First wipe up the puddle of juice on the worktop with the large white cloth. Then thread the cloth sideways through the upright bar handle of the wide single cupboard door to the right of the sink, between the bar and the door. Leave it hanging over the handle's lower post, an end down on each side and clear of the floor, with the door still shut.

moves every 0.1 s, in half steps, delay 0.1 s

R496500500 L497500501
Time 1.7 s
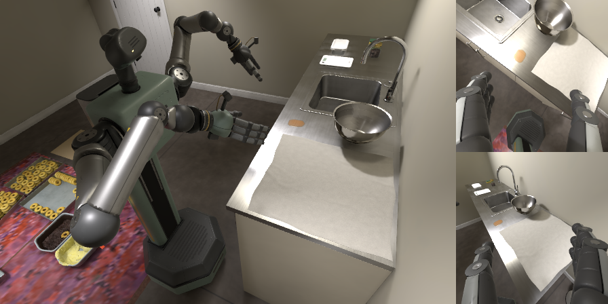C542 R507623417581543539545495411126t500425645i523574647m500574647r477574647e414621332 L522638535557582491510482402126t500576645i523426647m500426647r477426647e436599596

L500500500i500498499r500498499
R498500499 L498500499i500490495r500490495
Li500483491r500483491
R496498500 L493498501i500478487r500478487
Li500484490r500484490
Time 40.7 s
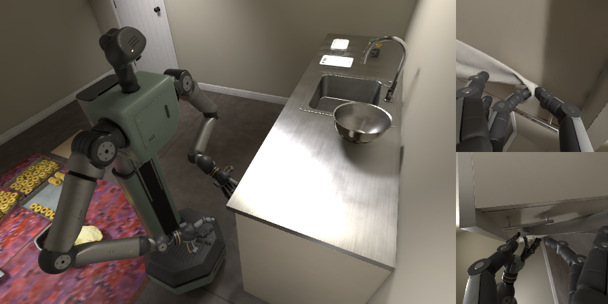C542 R460754408584526547477597487049t500466645i523603629m500533646r477603629e353682344 L496753449573543447535410475000t500512645i523423645m500496647r477423645e460704556

R501500503 L516504455500490500500
R508502506 L510502454500490500500
R520502510 L503500456
R529504514 L496500464500498500500t500463474m500550452
R536506517e531522508 L491500470t500467479i500503501m500546461r500503501
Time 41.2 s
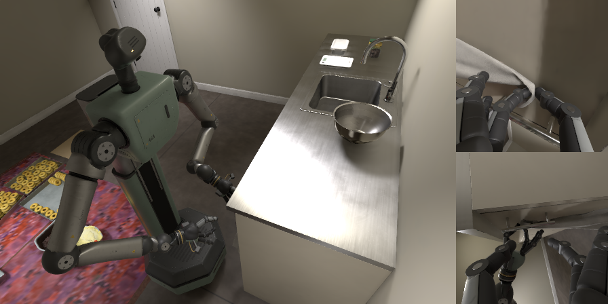C542 R465755410584526547477597487053t500464645i523603629m500535646r477602629e355685345 L498754437577543452536410477000t500512645i523423645m500496647r477423645e456711543

R542506519 L487498473t500472484i500507503m500540470r500507503
R543506518 L488498478500502500500t500476487i500505502m500536476r500505502
R540506519 L489500478500504500500t500472484i500501500m500541470r500501500
R542504519 L489500478500504500500t500468480i500497499m500545463r500497499
R542504519 L492498484498504499500t500465477m500548457
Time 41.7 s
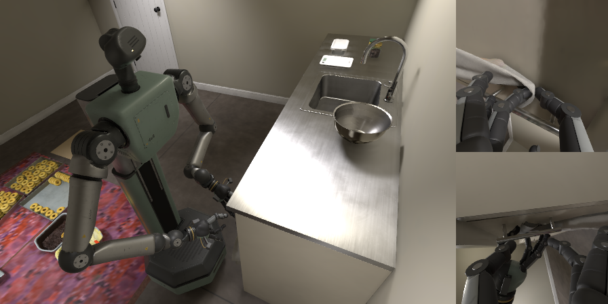C542 R476756415584526547478597487053t500464645i523602629m500535646r477602629e364691349 L495754431576543451536410476000t500512645i523427647m500496647r477426646e454713537

R538506518 L496498490t500462474i500496499m500551451r500497499
R536504517 L498498495t500461472m500552448r500498499
R531502515
R524500514
R519500512
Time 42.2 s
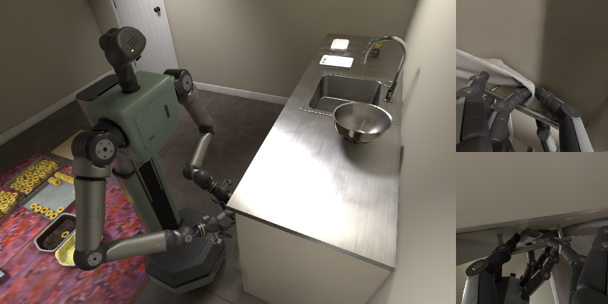C542 R486758419584526547478597487053t500464645i523602629m500535646r477602629e371696352 L494754429575543450536410477000t500512645i523422645m500496647r477423645e454713536

R517498511
R517498511
R513500510
R508500506
hold
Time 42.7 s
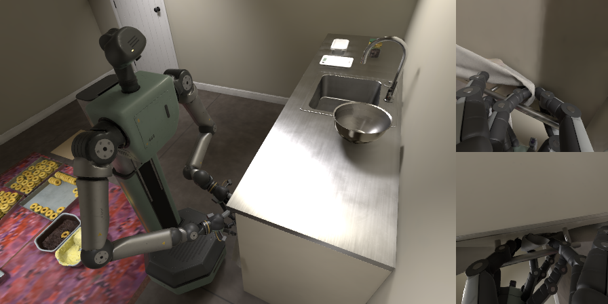C542 R490758421584526547477597487053t500464645i523602629m500535646r477602629e374698354 L494754429575543450536410477000t500512645i523422645m500496647r477423645e454713536

R499498502
hold
hold
hold
Rt500499500
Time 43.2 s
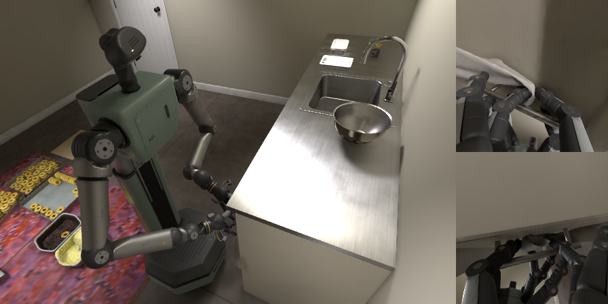C542 R490758421584526547477597487053t500464645i523602629m500535646r477602629e374698354 L494754429575543450536410477000t500512645i523422645m500496647r477423645e454713536

hold
hold
hold
hold
Rt500498500
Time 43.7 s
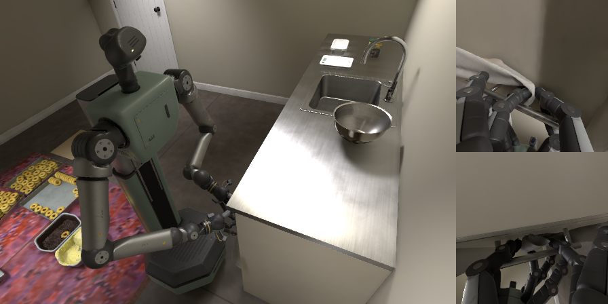C542 R490758421584526547477597487053t500464645i523602629m500535646r477602629e374698354 L494754429575543450536410477000t500512645i523422645m500496647r477423645e454713536

hold
hold
hold
hold
hold
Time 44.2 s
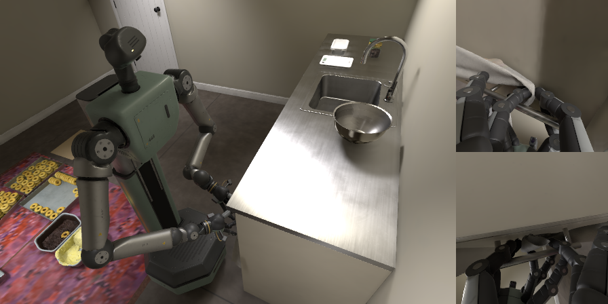C542 R490758421584526547477597487053t500464645i523602629m500535646r477602629e374698354 L494754429575543450536410477000t500512645i523422645m500496647r477423645e454713536

hold
hold
hold
Rt500498501
hold
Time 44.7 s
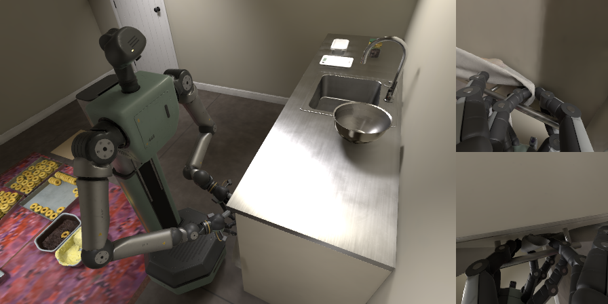C542 R490758421584526547477597487053t500464645i523602629m500535646r477602629e374698354 L494754429575543450536410477000t500512645i523422645m500496647r477423645e454713536

Rt500500501m500499500
Rt500505500m500495500
hold
Rt500506499m500495500
Rt500506499m500495500
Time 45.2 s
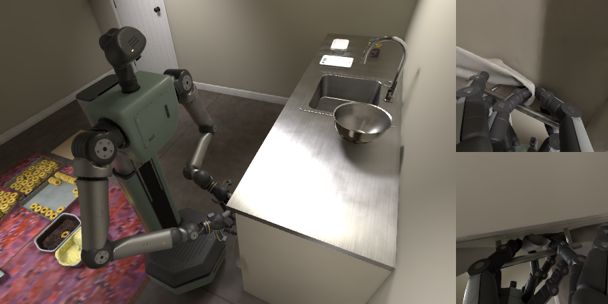C542 R490757421584526547478597487046t500466645i523602629m500530647r477602629e374698354 L494754429575543450536410477000t500512645i523422645m500496647r477423645e454713536

Rm500495500
Rt500505500m500495500
Rt500505500m500495500
Rt500505500m500495500
Rt500506500m500495500
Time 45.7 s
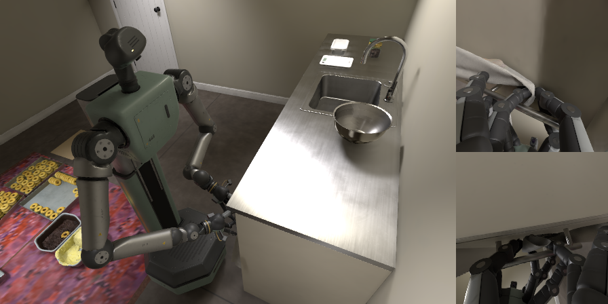C542 R490757421585526547478597488036t500469645i523602629m500523646r477602629e374698354 L494754429575543450536410477000t500512645i523422645m500496647r477423645e454713536

Rt500506499m500495500
Rt500506499m500495500
Rt500506499m500495500
Rt500506499m500495500
Rm500495500
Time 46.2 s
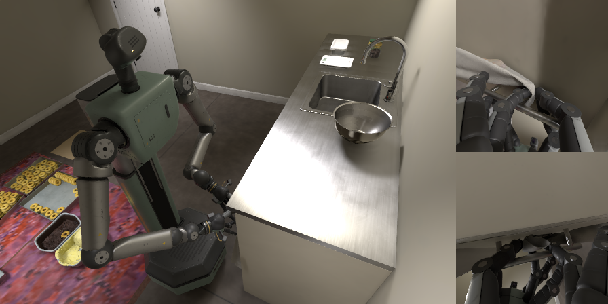C542 R490757421585526547478597488026t500473645i523602629m500516647r477602629e374698354 L494754429575543450536410477000t500512645i523422645m500495647r477423645e454713536

Rt500506500m500495500
Rm500495500
Rt500505500m500495500
Rt500506500m500495500
Rt500506499m500495500
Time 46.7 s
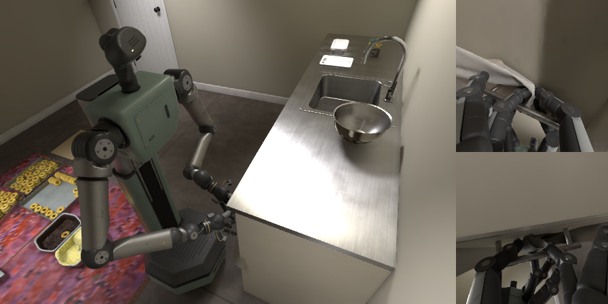C542 R490757421584526547477597488014t500478645i523602629m500510647r477602629e374698354 L494754429575543450536410477000t500512645i523422645m500496647r477423645e454713536

Rt500506500m500495500
Rt500506500m500495500
Rt500505500m500495500
Rt500506500m500495500
Rt500506500
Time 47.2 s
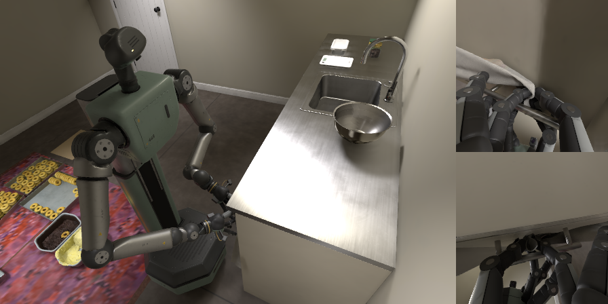C542 R490758421584526547477597487002t500484645i523602629m500504647r477602629e374698354 L494754429575543450536410477000t500512645i523422645m500495647r477423645e454713536

Rt500506499
Rt500505499m500497499
Rt500516493i500499501m500477487r500499501
Rt500530482i500496503m500458467r500496503
Rt500541470i500493506m500448445r500493506
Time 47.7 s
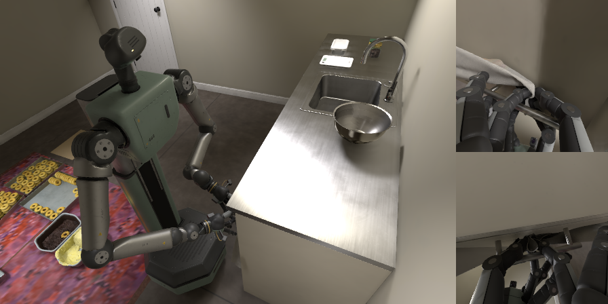C542 R490757421584526547478597487000t500486646i523601630m500503647r477601630e374698354 L494754429575543450536410477000t500512645i523422645m500495647r477423645e454713536

Rt500540471i500493505m500449446r500493505
Ri500494505r500494505
Ri500494505r500494505
Rt500538473i500493504r500493504
R499500502i500494504r500494504
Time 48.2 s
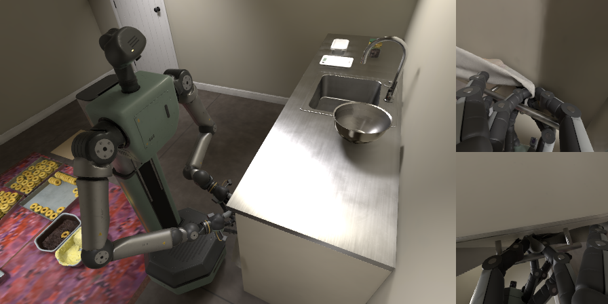C542 R490757421584526547478597487000t500488644i523591638m500503647r477591638e374698354 L494754429575543450536410477000t500512645i523422645m500495647r477423645e454713536

Ri500495503r500495503
Ri500493504r500493504
Ri500495503r500495503
Ri500496502r500496502
Ri500497501r500497501
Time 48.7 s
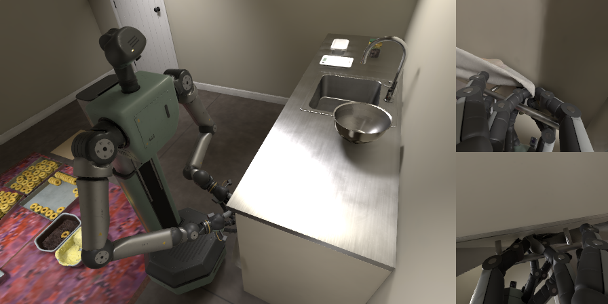C542 R490757421584526547477597487000t500489644i523583643m500503647r477583643e374698354 L494754429575543450536410477000t500512645i523422645m500496647r477423645e454713536

hold
Ri500497501r500497501
Ri500496502r500496502
hold
hold
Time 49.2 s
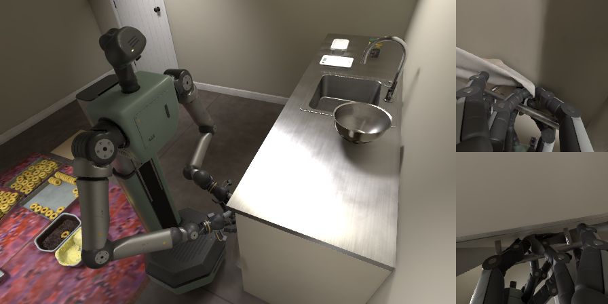C542 R490758421584526547477597487000t500489644i523578645m500503647r477579645e374698354 L494754429575543450536410477000t500512645i523422645m500496647r477423645e454713536

Ri500499500
Rt500534478i500499500m500451453r500497501
Rt500529482i500496501m500455462r500496502
Rt500524487i500494502m500461471r500494502
Rt500519491i500496502m500468479
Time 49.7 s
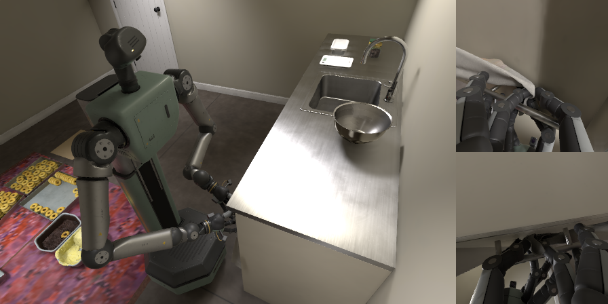C542 R490758421584526547477597487000t500489644i523574646m500503648r477578645e374698354 L494754429575543450536410477000t500512645i523422645m500496647r477423645e454713536

Rt500518491i500500501r500497501
Rt500519491i500503499r500499500
R497500497
R491500490i500503499r500500501
R489500489i500502499r500501500
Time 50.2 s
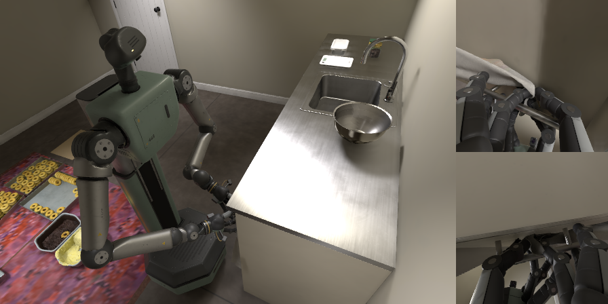C542 R489757420584526547477597487000t500488644i523576646m500503648r477577645e373697354 L494754429575543450536410477000t500512645i523422645m500496647r477423645e454713536

R492500494t500521489i500502499m500466476
R494502498t500525486m500461470
Rt500528483m500457464
Rt500532480m500453458
Rt500535477m500450452
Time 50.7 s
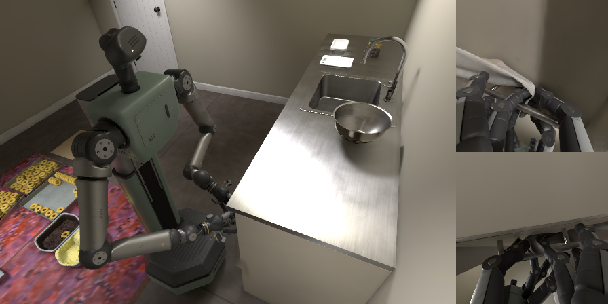C542 R489757419584526547478597487000t500488644i523578645m500503648r477578645e373697353 L494754429575543450536410476000t500512645i523422645m500496647r477423645e454713536

Rt500536475m500449448 L499498502500500500500
hold
hold
hold
Rt500537474m500448446
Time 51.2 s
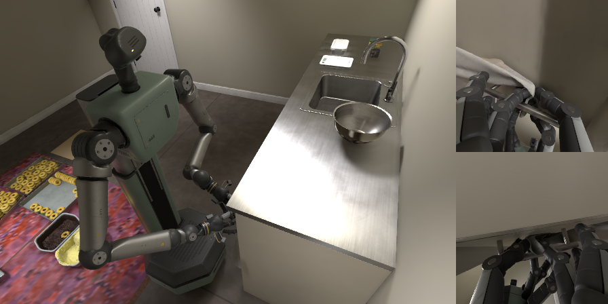C542 R489757419584526547478597487000t500488644i523578645m500503648r477578645e373697353 L493754428575543449536410476000t500512645i523422645m500496647r477423645e454713536

Lt500469480i500494497m500543463r500494497
Lt500489493i500486492m500516488r500483491
Lt500506499i500477485m500490499r500482489
Lt500509500m500485500r500483489
Lt500511501m500484501r500488491
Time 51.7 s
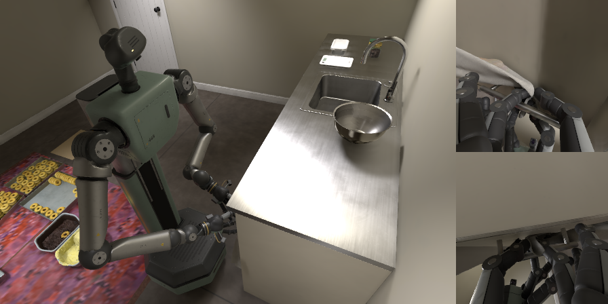C542 R489758419584526547477597487000t500489644i523578645m500503648r477578645e372697353 L494754428575543450536410476008t500514644i523403634m500488646r477405635e454713536

Lt500508501i500494495m500487500
Lt500507501m500492499
Rm500448445 Lt500507502
L500500500t500507502m500499500
Lm500502500
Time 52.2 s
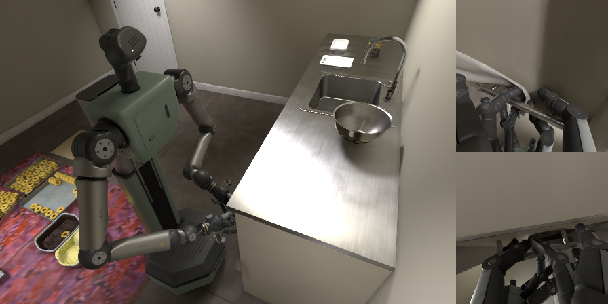C542 R488758419584526547477597487000t500489643i523578645m500503648r477578645e372697353 L493754429575543450536410476027t500518644i523398629m500474646r477398630e454713536

Lt500507502m500504500
L502498501t500507502m500505500
L496496509t500508503m500505501
L489492521
L478490537m500502500
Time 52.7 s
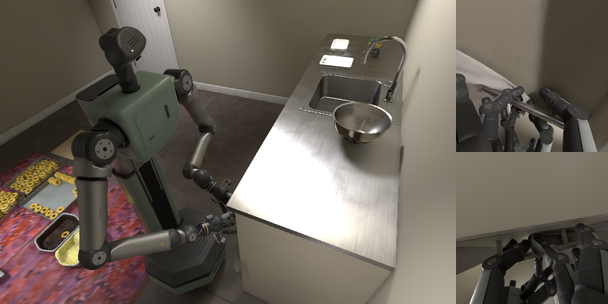C542 R488758419584526547477597487000t500490643i523578645m500503648r477578645e372697353 L493753431575543450536410477027t500524646i523398629m500480647r477398630e454713538

R497498501 L471486549502504501500t500499500
R492498492 L470480563502510501500t500496499
R486498481 L474476578503516503500
R476498469 L477474588503522503500t500496499
R467498458 L478472590503524503500
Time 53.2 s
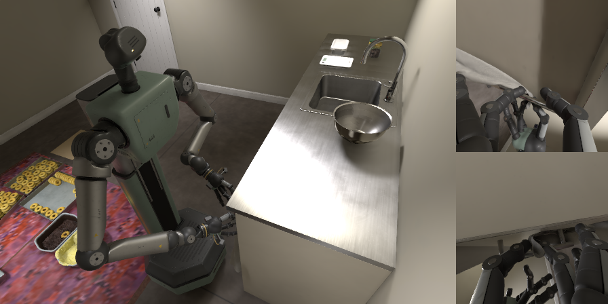C542 R486757415584526547477597487000t500490643i523578645m500503648r477578645e370694351 L485748449568546442535411470024t500522646i523398629m500481646r477398630e458703559

R462500445499502502500 L477472588503524503500
R458504433 L478472584503522503500
R452510422498504504500 L484476571503518503500
R450514417498506506500 L488484549503514503500
R450516417497506507500 L493492523
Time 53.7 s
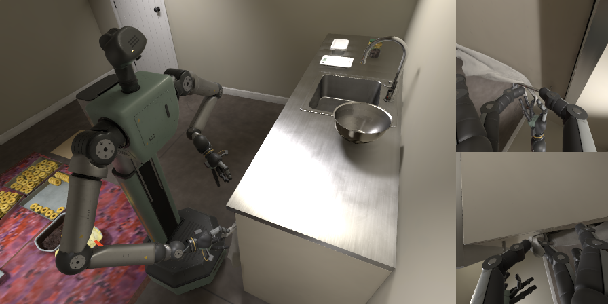C542 R474759396585529544474596487000t500490643i523578645m500503648r477578645e361685344 L480741469554551433532414461023t500521645i523398629m500481646r477398630e466678581

R449516414497504507500 L497496507
R451514415496504505500
R451516415495506507500
R450518417497506507500
R452524417497506507500
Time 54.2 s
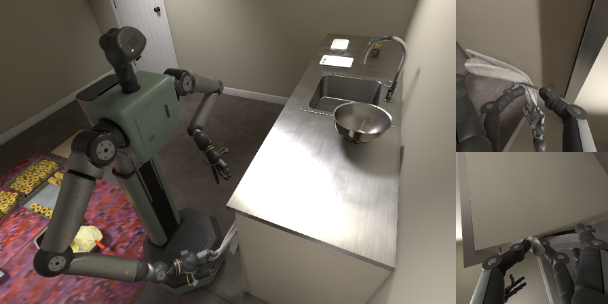C542 R460764372584537539467593485000t500490643i523578645m500503648r477578645e354675339 L480741470554551433532414461023t500521645i523397629m500481646r477398630e467677582

R453538425495508511500
R458552433495508513500
R469570450494508515500
R480584470493508517500
R493590491493510517500
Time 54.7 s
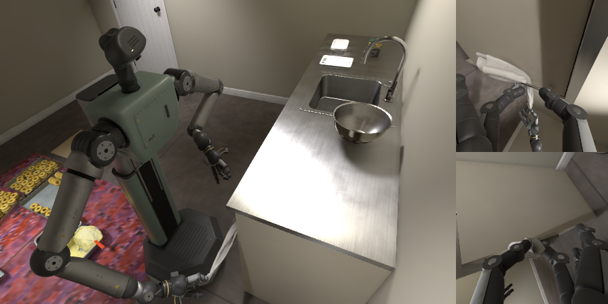C542 R451781356582549531454587484000t500490643i523578645m500503648r477578645e354678341 L480741470554551433532414460023t500521645i523397629m500481646r477398630e467677582

R501596507493510517500
R508594518493508517500
R512592524492508518500
R514588529492508518500
R515582532494510519500
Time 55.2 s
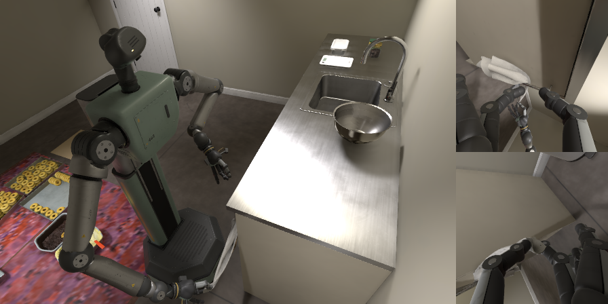C542 R453807361575562522440578483000t500490643i523578645m500503648r477578645e364693351 L480741470554551433532414460023t500521645i523397629m500481646r477398630e467677582

R520580541494512519500
R522572546494512519500
R524566551494510519500
R526562552494510519500
R523546544496510516500
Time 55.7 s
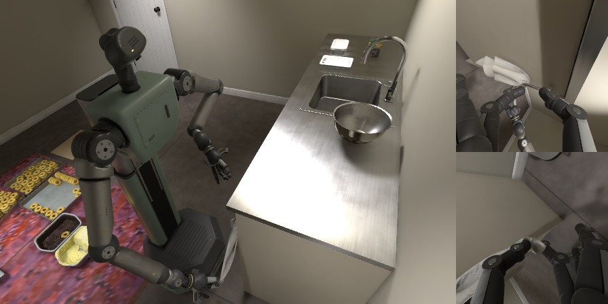C542 R460828373565575512426566487000t500490643i523578645m500504648r477578645e377706365 L480741470554551433532414460023t500521645i523397629m500481646r477398630e467677582

R515532532498508510500
R507516516
R501504507499502502500
R498500499499500502500
hold
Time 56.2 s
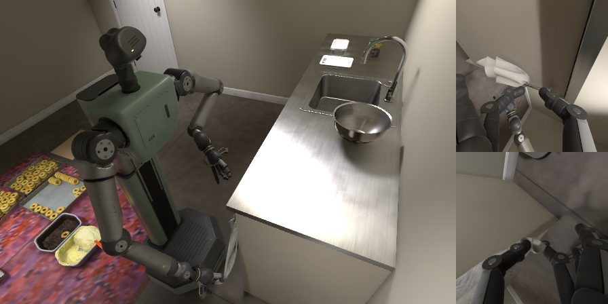C542 R462832377561579509422562489000t500490643i523578645m500504648r477578645e381708369 L480741470554551433532414461023t500521645i523397629m500481646r477398630e467677582

hold
hold
hold
hold
hold
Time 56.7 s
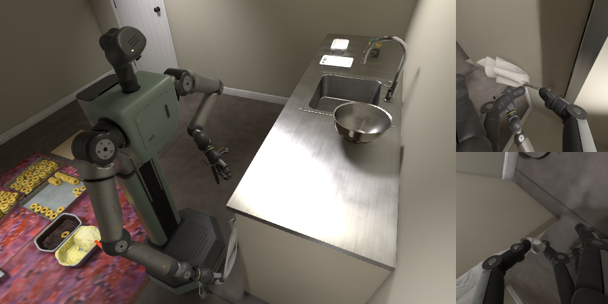C542 R462832377561579509422562489000t500490643i523578645m500504648r477578645e381708369 L480741470554551433532414461023t500521645i523397629m500481646r477398630e467677582

Rt500532479i500502499m500451452r500502499
Rt500515491i500512494m500473478r500512494
Rt500494500i500517490m500506496r500514492
Rt500485502i500521487m500519499r500517489
Rt500482503m500521499r500513491
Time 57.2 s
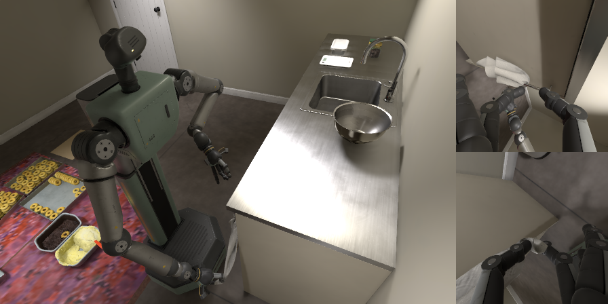C542 R462832377561579509422562489004t500487642i523593637m500509645r477590638e381708369 L480741470554551433532414461023t500521645i523397629m500481646r477398630e467677582

Rt500484503i500510492r500511492
Rt500493501m500507500r500508494
Rt500499501m500501501
Rt500501500
hold
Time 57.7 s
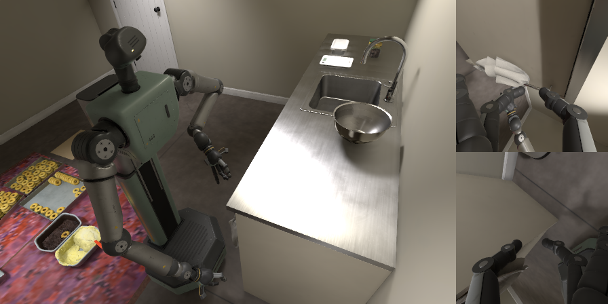C542 R462832377561579509422562489032t500474645i523602629m500524647r477603629e381708369 L480741470554551433532414461023t500521645i523397629m500481646r477398630e467677582

Rt500501500m500499500
hold
R492492499
R480482496
R464470492
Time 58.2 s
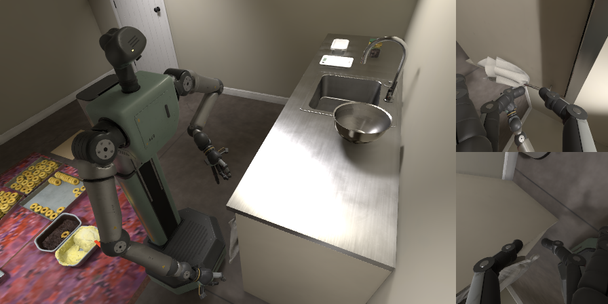C542 R460830377561579509422561489030t500475645i523603629m500524647r477603629e378707367 L480741470554551433532414461023t500521645i523397629m500481646r477398630e467677582

R454460492
R447450493502498496500
R444442501502498490500
R448434511502496484500
R449426520505492478500
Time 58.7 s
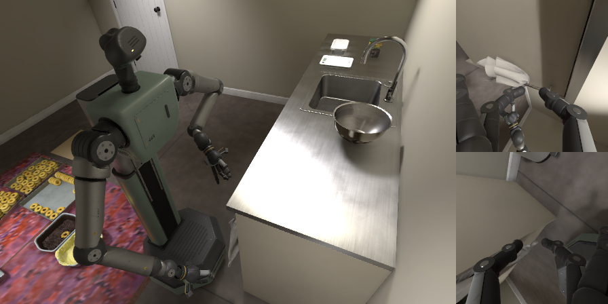C542 R446816376565575510426566488030t500475645i523603629m500524647r477603629e361697356 L480741470554551433532414461023t500521645i523397629m500481646r477398630e467677582

R450422527506490474500
R451422530507490473500
R459430526505492476500
R470448520503494482500
R481468514503496488500
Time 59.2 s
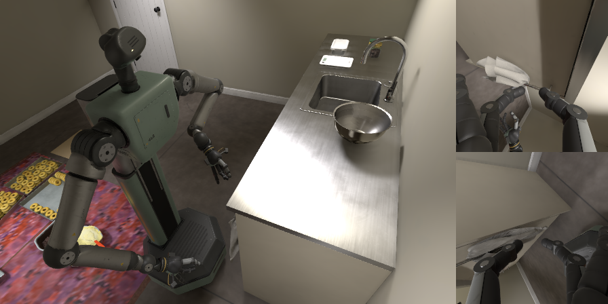C542 R435796383578560519442580486030t500475645i523603629m500524647r477603629e348687351 L480741470554551433532414461023t500521645i523397629m500481646r477398630e467677582

R493488506500498494500
R497498501
hold
hold
hold
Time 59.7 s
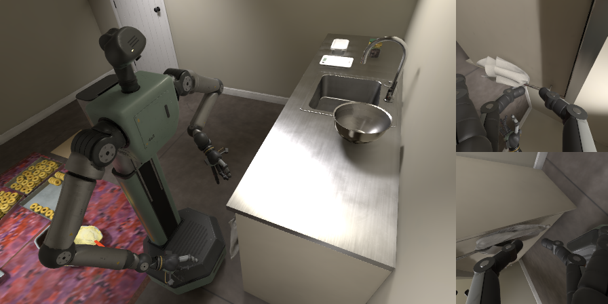C542 R434795384579558520444582486030t500475645i523603629m500524647r477603629e347686351 L480741470554551433532414461023t500521645i523397629m500481646r477398630e467677582

hold
hold
hold
hold
hold
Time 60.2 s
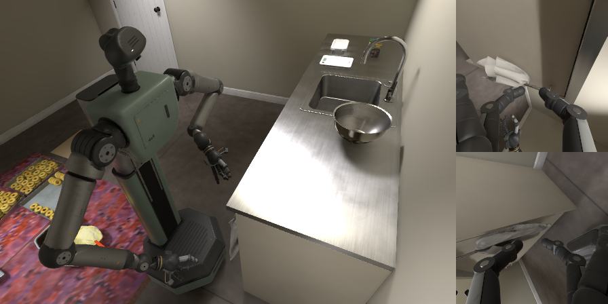C542 R434795384579558520444582486030t500475645i523603629m500524647r477603629e347686351 L480741470554551433532414461023t500521645i523397629m500481646r477398630e467677582

hold
hold
hold
hold
hold
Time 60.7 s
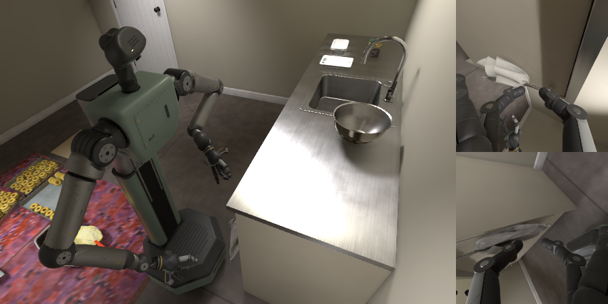C542 R434795384579558520444582486030t500475645i523603629m500524647r477603629e347686351 L480741470554551433532414461023t500521645i523397629m500481646r477398630e467677582

hold
hold
hold
hold
hold
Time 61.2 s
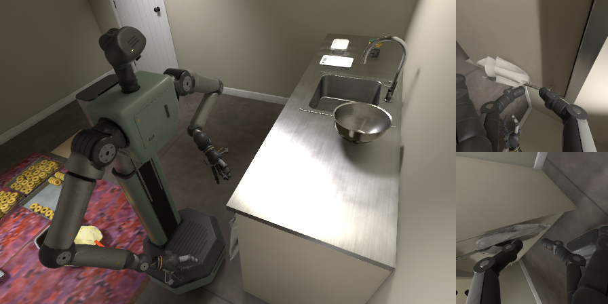C542 R434795384579558520444582486030t500475645i523603629m500524647r477603629e347686351 L480741470554551433532414461023t500521645i523397629m500481646r477398630e467677582

done
